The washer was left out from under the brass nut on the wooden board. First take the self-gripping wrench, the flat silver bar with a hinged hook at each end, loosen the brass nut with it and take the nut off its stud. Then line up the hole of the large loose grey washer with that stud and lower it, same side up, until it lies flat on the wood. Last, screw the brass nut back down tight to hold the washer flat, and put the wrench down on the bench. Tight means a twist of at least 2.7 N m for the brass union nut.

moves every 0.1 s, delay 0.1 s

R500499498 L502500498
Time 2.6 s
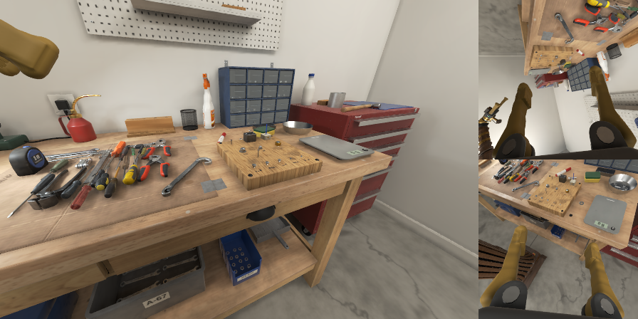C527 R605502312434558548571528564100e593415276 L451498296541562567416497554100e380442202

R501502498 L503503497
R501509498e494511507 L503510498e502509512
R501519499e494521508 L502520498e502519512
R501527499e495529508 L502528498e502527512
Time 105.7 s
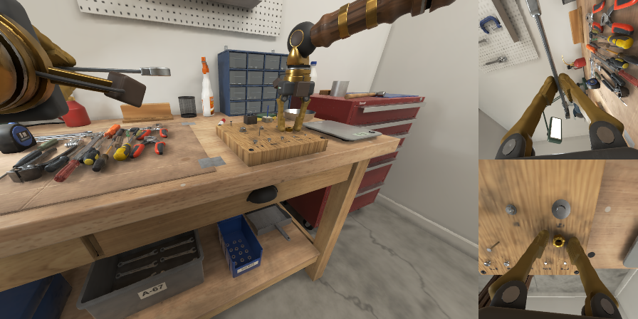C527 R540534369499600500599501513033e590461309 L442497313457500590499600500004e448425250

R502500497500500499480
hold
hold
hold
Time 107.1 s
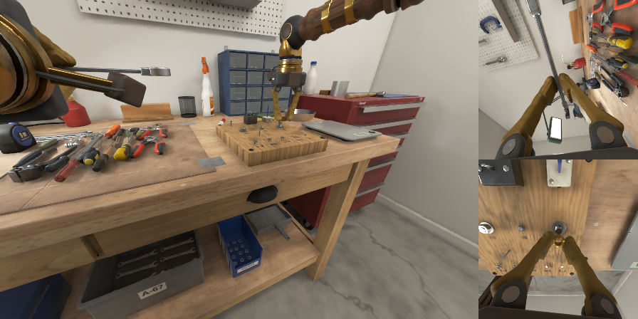C527 R537528379500600499599500514018e579462312 L442497313457500590499600500004e448425250

R501503499
hold
hold
hold
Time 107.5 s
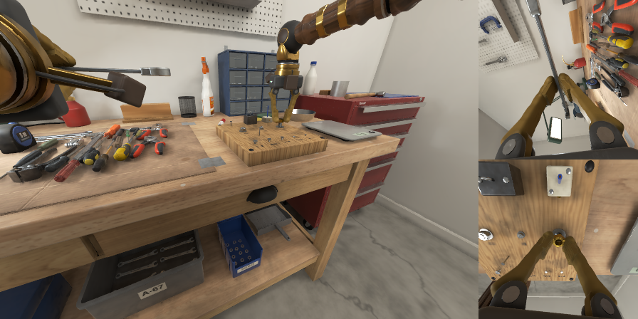C527 R536530380500600500599500515018e577463313 L442497313457500590499600500004e448425250

R502500497
R502501497500503500500
R502501497500521500500
R502501497500541500500
R502501497500557500500 L501499499
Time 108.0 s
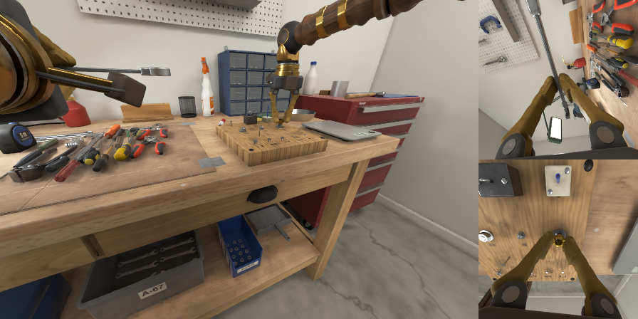C527 R536530380500600500600500509018e577463313 L442497313457500590499600500004e448425250

R502501497500564500500
R503501497500567499500
R503501497500568499500
R503501497500568499500
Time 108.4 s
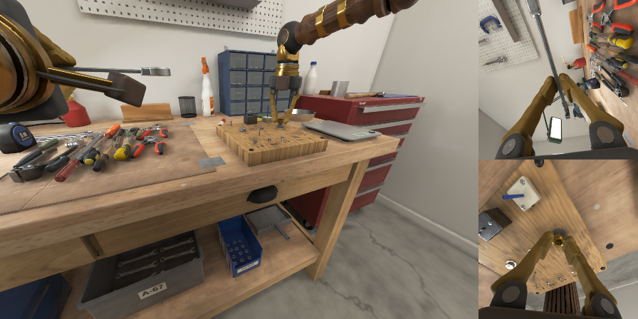C527 R536530380500600500585500447018e576462313 L442497313457500590499600500004e448425250

R504501497500568500500
R504501497500568499500
R504501496500568499500
R504501496500569499500
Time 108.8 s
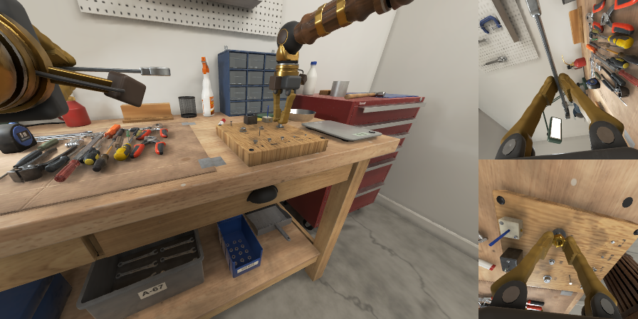C527 R536530381500600501526501404018e576460312 L442497313457500590499600500004e448425250

R505500495500565500500
R505497495499548500500
R504494495
R504494494499512499500
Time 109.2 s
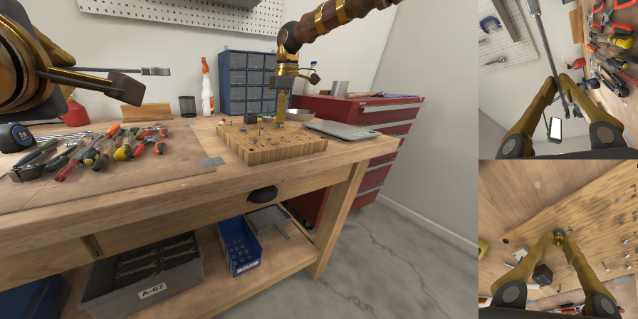C527 R536530381500600501459501409018e575459312 L442497313457500590499600500004e448425250

hold
hold
hold
R504494494
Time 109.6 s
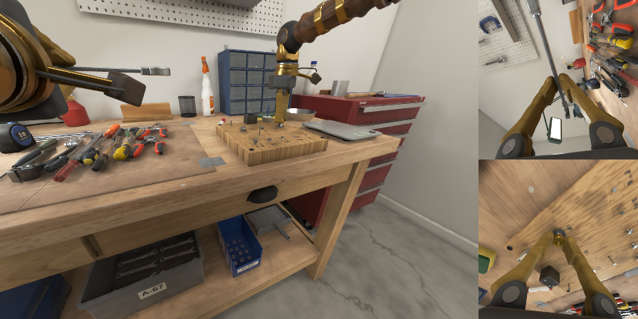C527 R536530381500600500450500414018e574459312 L442497313457500590499600500004e448424250

hold
R504495494500500500516
R504497494
R503500495
hold
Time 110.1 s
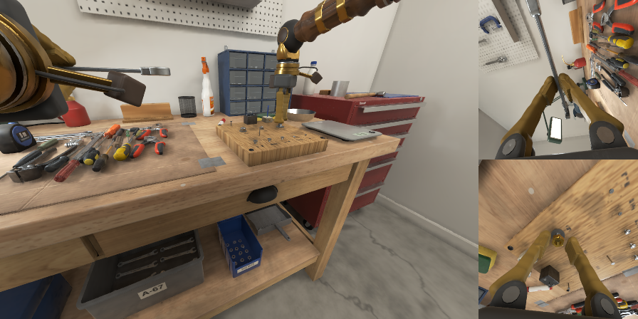C527 R536530381500600500450500414034e575458312 L442497313457500590499600500004e448425250

hold
hold
R502493495
R502485496
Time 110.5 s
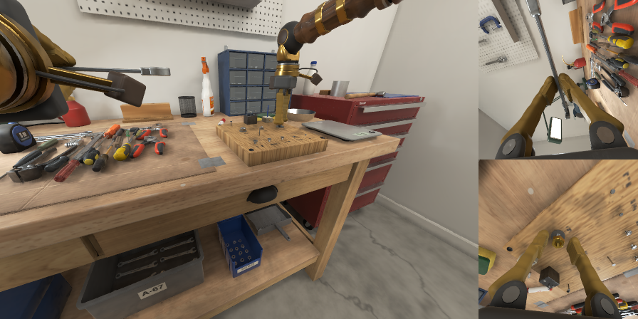C527 R536530381500600500450500414034e575459312 L442497313457500590499600500004e448425250

R502482496500489499500
R502485496500469500500
R502492496500451500500
R502497496500439500500
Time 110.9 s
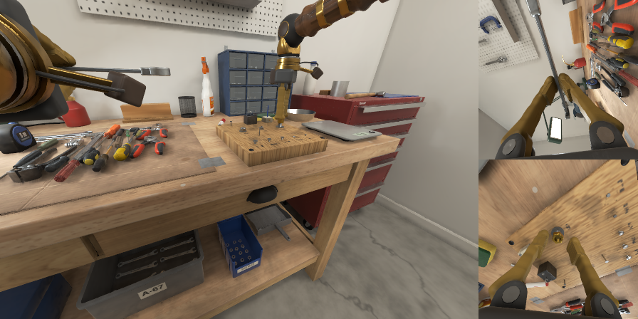C527 R536526381500600500466500406034e575457312 L442497313457500590499600500004e448425250

R502499496501435500500
R502499496501433500500
R502499496501433500466
R502499497500432500500
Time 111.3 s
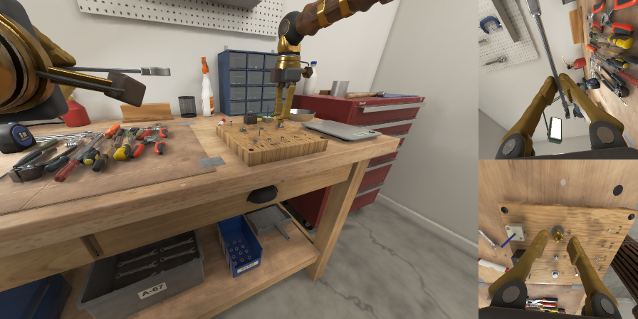C527 R536526380500600500537500407034e576459312 L442497313457500590499600500004e448425250

R502499497500432500500
R501499496500432500500
R502499496501432500500
R502499496501433500500
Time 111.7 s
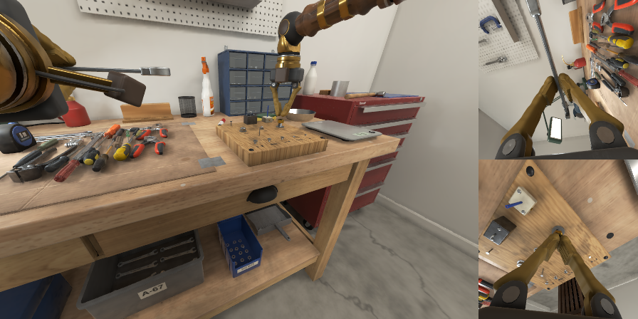C527 R536526381500600500586500449000e576460312 L442497313457500590499600500004e448425250

R501500502504444500500
R498502512509464500500
R497508518513482501500
R498514518514493501500
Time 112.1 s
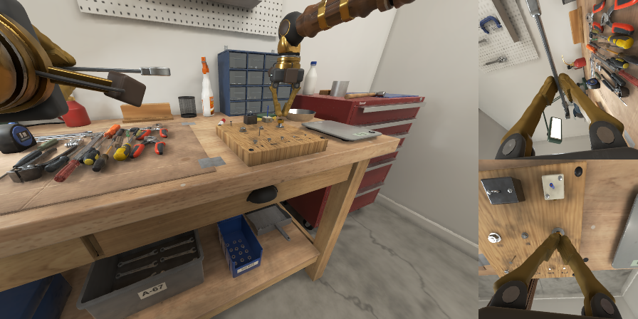C527 R536526383499600505599500513000e577462312 L442497313457500590499600500004e448425250

R499515510512498501500
R501510500
R505504495
R511500494
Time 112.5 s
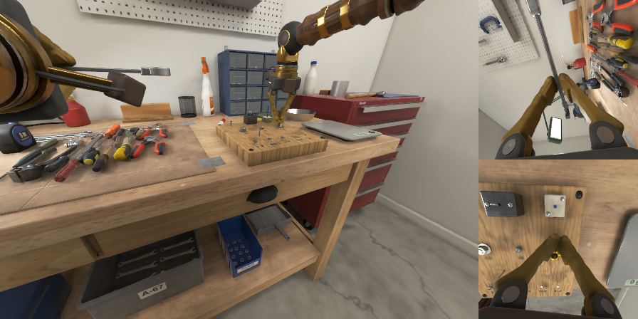C527 R535531387498599516599500517000e580462312 L442497313457500590499600500004e448425250

R515499494
R519500490
R518500485
R513500479
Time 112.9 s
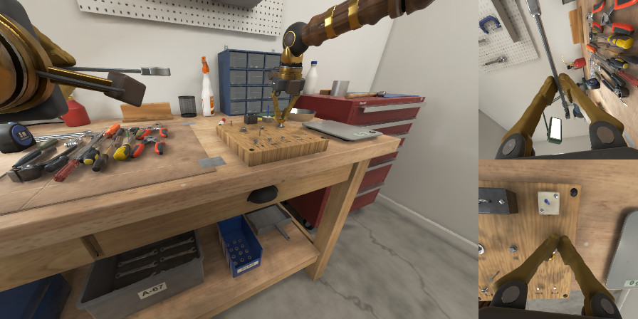C527 R539531387497598518599500516000e583462311 L442497313457500590499600500004e448424250

R507499475499500500500
R503499472
R497500473
R492500477
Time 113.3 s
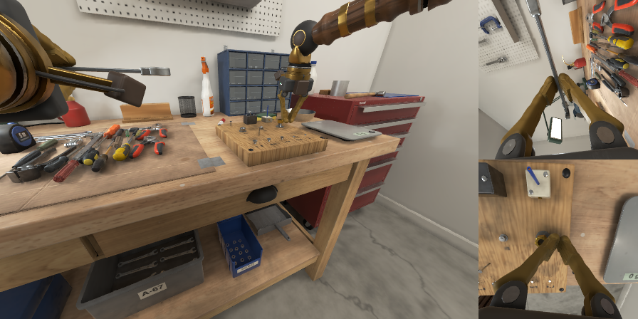C527 R542531381497598518599500515000e590461308 L442497313457499590499600500004e448425250

R487500481
R483500484
R480499490
R479499494
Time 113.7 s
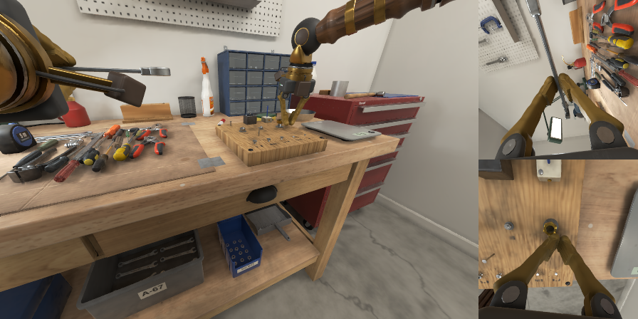C527 R540532376497598517599500515000e592460308 L442497313457499590499600500004e448425250

R480499499
R483499503
R485499509
R489499515
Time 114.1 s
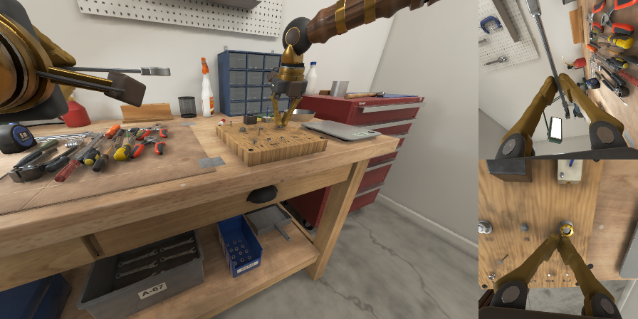C527 R534532375497599517599500516000e588460309 L442497313457499590499600500004e448425250

R495499519
R500499522
R506499520
R511501517
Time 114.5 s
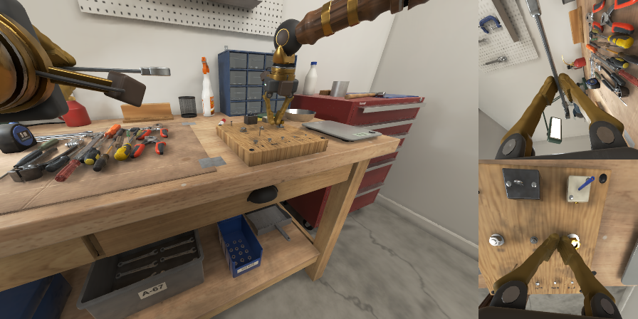C527 R530531380496599517599501516000e582460311 L442497313457500590499600500004e448425250

R517501515
R522501510
R524502504
R525501499
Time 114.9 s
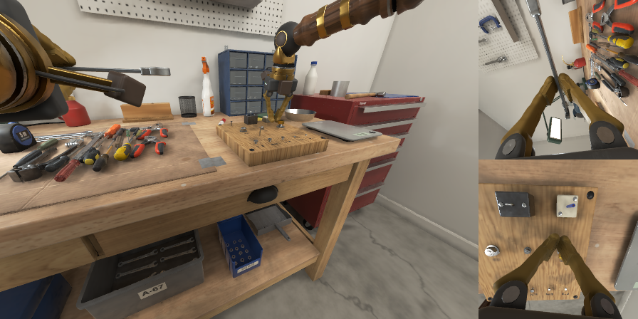C527 R532531386496598517599501516000e580462312 L442497313457500590499600500004e448424250

R522500494
R520499490
R517499485
R513499479
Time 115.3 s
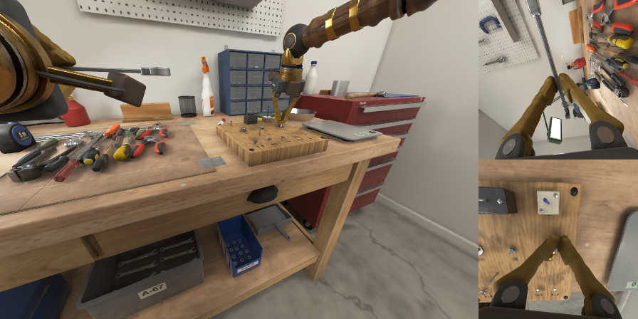C527 R539532387497598518599500516000e585462310 L442497313457500590499600500004e448424250

R508499478
hold
hold
hold
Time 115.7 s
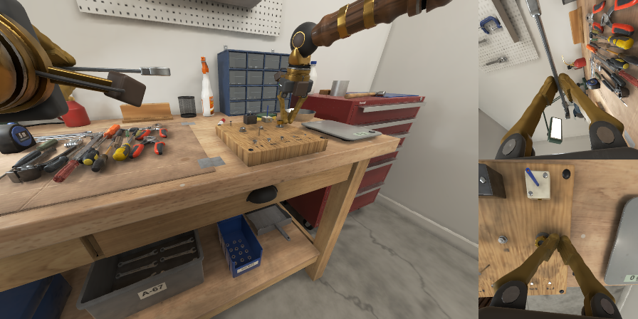C527 R542532383497598518599500515000e588461309 L442497313457499590499600500004e448425250

hold
hold
R498500489
R498500484
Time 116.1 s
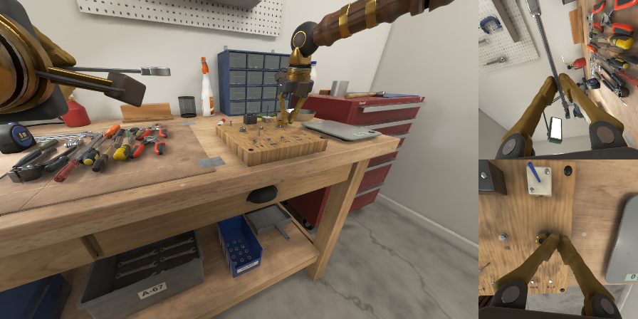C527 R542532382497598518599500515000e589461309 L442497313457500590499600500004e448425250

R495500479
R490500478
R484500481
R481500487
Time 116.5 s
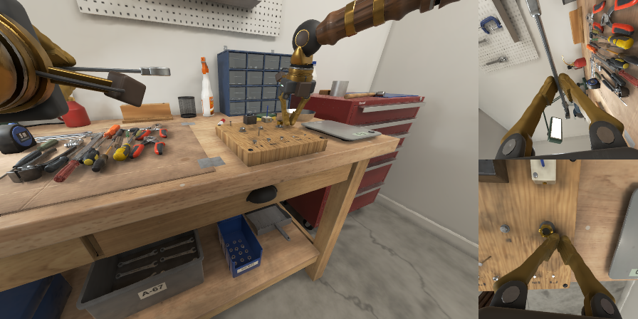C527 R541532377497598517599500515000e592460308 L442497313457499590499600500004e448425250

R480500493
R479499497
R482499501
R483499506
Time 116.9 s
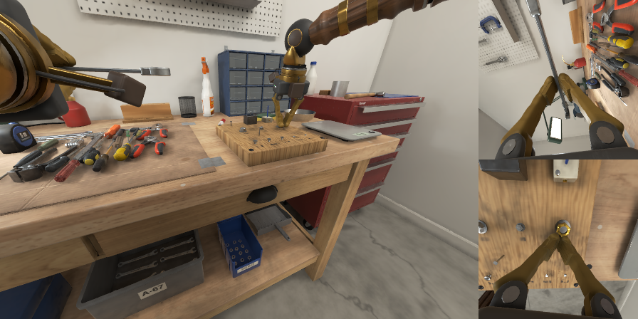C527 R535532375497599517599500516000e589460309 L442497313457499590499600500004e448425250

R487499512
R492499518
R497499521
R503499522
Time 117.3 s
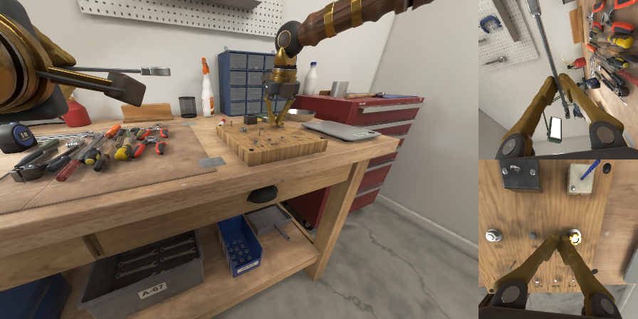C527 R530532379497599517599501516000e583461311 L442497313457500590500600500004e448425250

R509500518
R514500516
R519501512
R524501507
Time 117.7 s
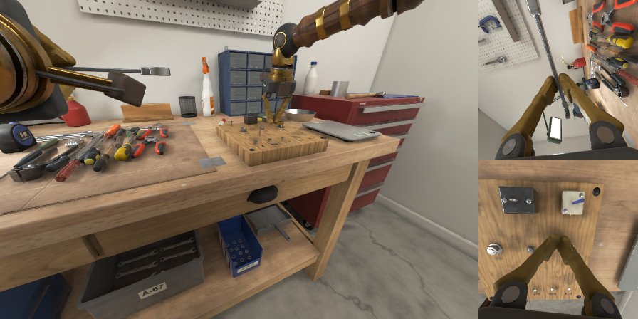C527 R531532385496598518599501516000e579462312 L442497313457500590500600500004e448425250

R525502501
R524501497
R520499493
R519499488
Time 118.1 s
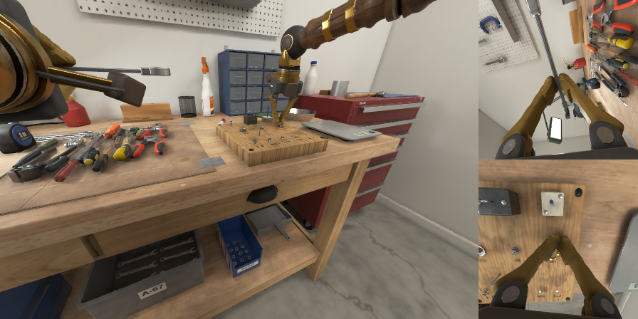C527 R537533387496598518599501516000e581463311 L442497313457500590499600500004e448425250

R516499482
R510499477
R506499473
R501500472
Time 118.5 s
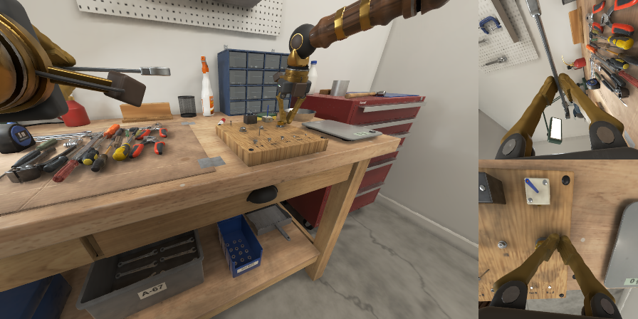C527 R542533384497598518599500515000e587462309 L442497313457500590499600500004e448424250

R495500476
R490501479
R485500483
R482500487
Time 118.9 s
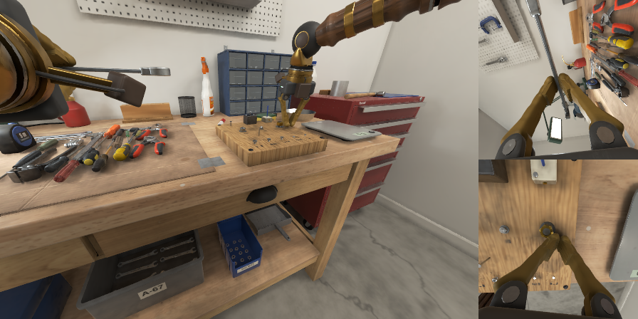C527 R541533378498598517599500515000e591461308 L442497313457500590499600500004e448425250

R479499492
R479499497
R482499501
R483499506
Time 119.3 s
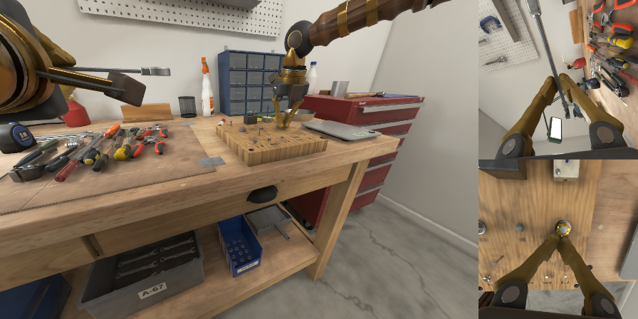C527 R535533375498599517599500516000e588460309 L442497313457499590499600500004e448425250

R486499512
R492499518
R497499521
R503499522
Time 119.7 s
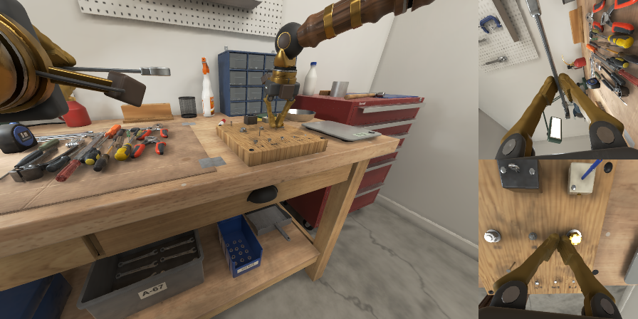C527 R530533379497599517599501516000e583461311 L442497313457500590500600500004e448425250

R509500518
R514500517
R519501512
R523501507
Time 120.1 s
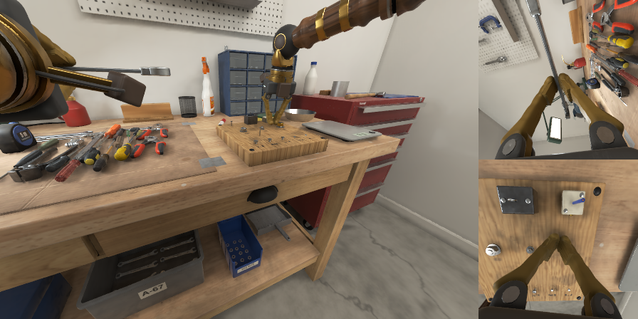C527 R531533385496598517599501516000e580462312 L442497313457500590500600500004e448425250

R524501501
R524500497
R521499493
R520499488
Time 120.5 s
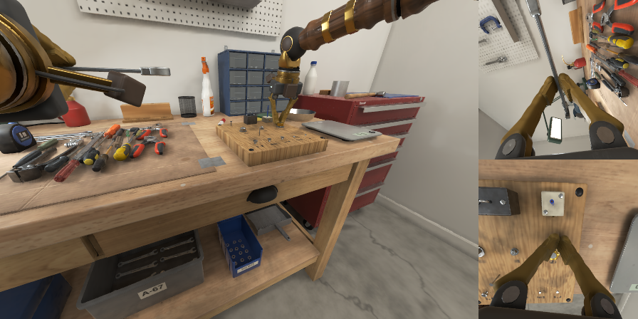C527 R538533387497598518599500516000e582463311 L442497313457500590499600500004e448424250

R516499482
R510499477
R505499474
R500500473
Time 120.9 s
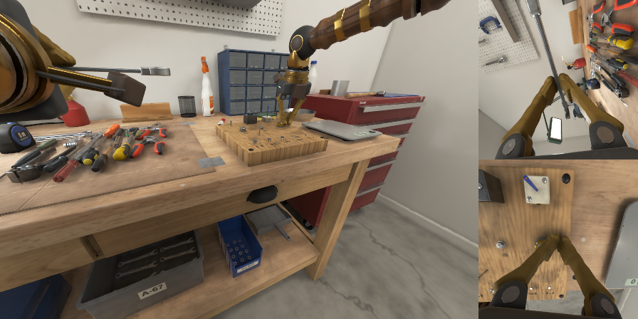C527 R542533384497598518599500515000e587462309 L442497313457500590499600500004e448425250

R495500477
R491501478
R485500481
R481500487
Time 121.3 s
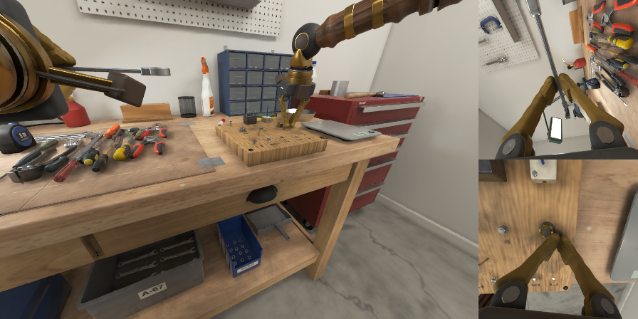C527 R541534377497598517599500516000e592461308 L442497313457499590499600500004e448425250

R480499493
R480499496
R486499498
hold
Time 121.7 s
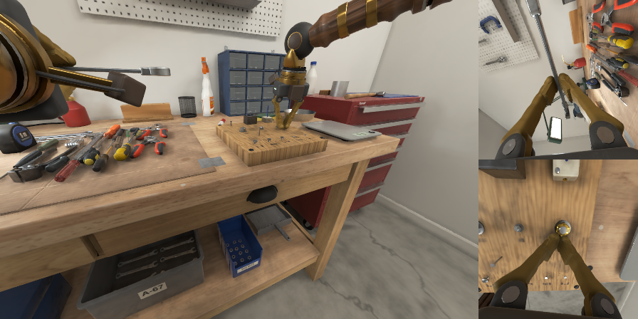C527 R536534375498599517599499515000e589460309 L442497313457499590499600500004e448425250

hold
hold
hold
hold
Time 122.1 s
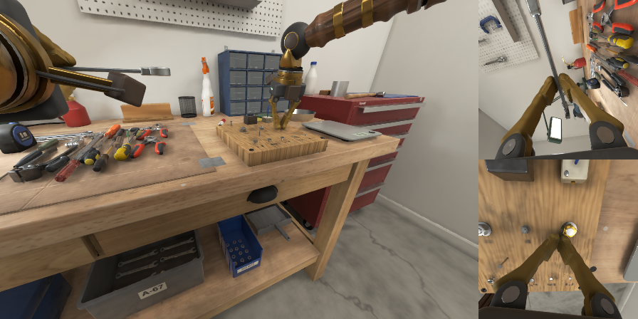C527 R534534375497599517599500516000e588460309 L442497313457500590499600500004e448425250

R497499503
R493499507
R492498512
R494498517
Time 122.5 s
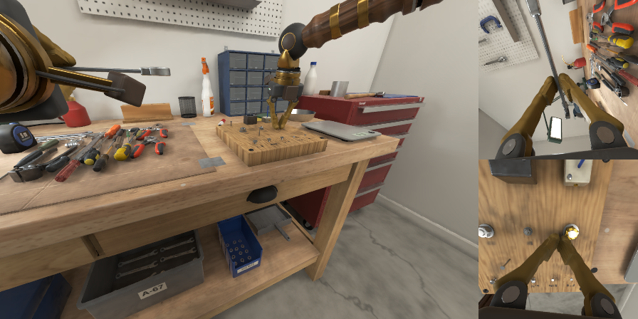C527 R532534376497599516599500516000e586461310 L442497313457499590499600500004e448425251

R497498522
R500499525
R502499530
R508503527
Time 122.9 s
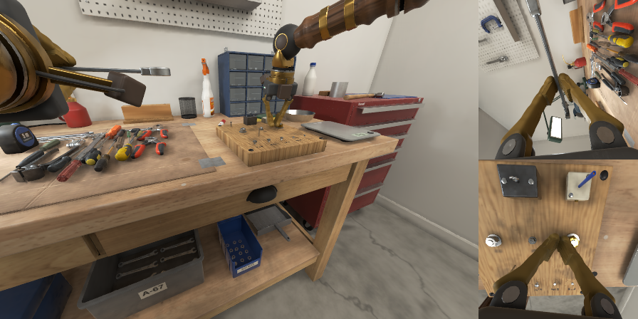C527 R530533382497599517599501516000e580462312 L442497313457500590500600500004e448425250

R517502516
R523501510
R522499504
R524499499
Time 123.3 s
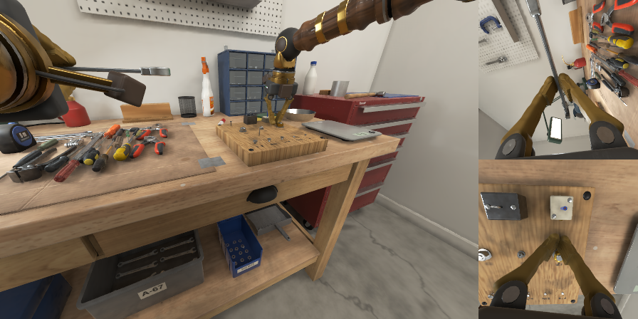C527 R535534387497599517599500516000e579464312 L442497313457500590499600500004e448425250

R521498493
R518499487
R513498482
R509499477
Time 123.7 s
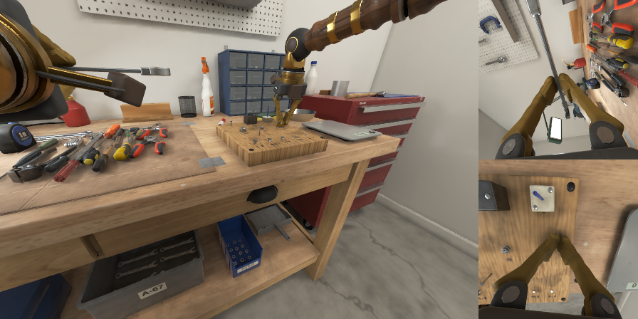C527 R540534386497598518599500516000e585463310 L442497313457500590499600500004e448424250

R506499472
R504499468
R501499464
R493498470
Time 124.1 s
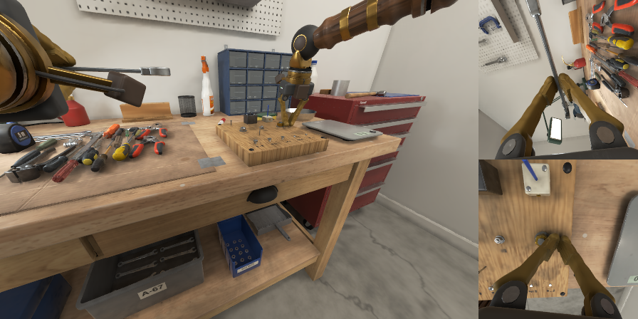C527 R542534380497598518599500515000e591461308 L442497313457499590499600500004e448425250

R487500481
R483500486
R481499490
R479498494
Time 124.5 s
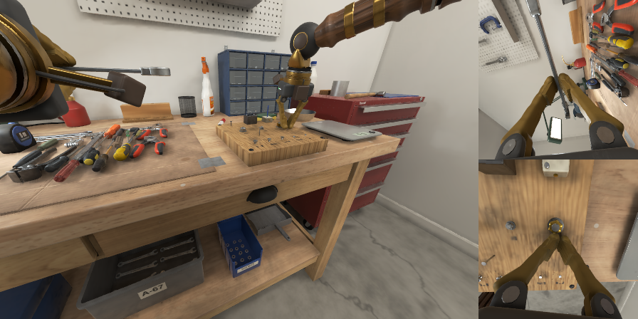C527 R539534375497598517599500516000e592460307 L442497313457500590499600500004e448425250

R481499501
R486499507
R489499513
R493499517
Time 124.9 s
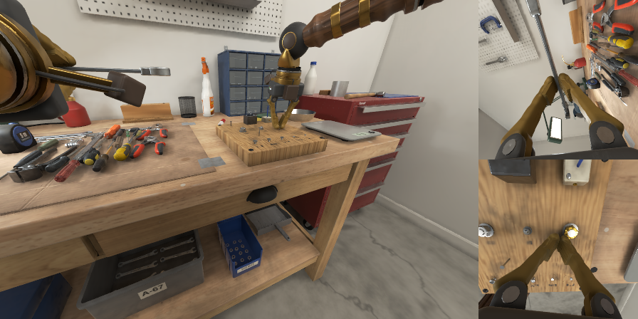C527 R533534376497599517599500516000e587460310 L442497313457500590499600500004e448425250

R496499522
R500499525
R502499530
R508502527
